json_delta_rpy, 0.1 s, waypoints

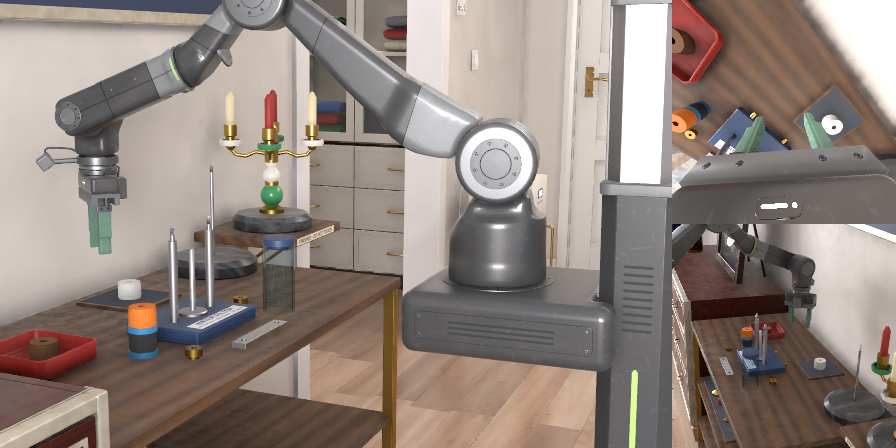R 755 66 138, 0 1 -100, 76 -65 0, 57. Base. Camera -297 1435 476, 40 -90 -18, -91 -41 0

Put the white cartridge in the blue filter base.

{"arm": {"position": {"x": 21.4, "y": -76.7, "z": -4.7}, "rotation": {"roll": -0.6, "pitch": 0.2, "yaw": 0.2}}, "base": {"forward": -0.1, "left": 0.1, "turn_left": 0.0}}
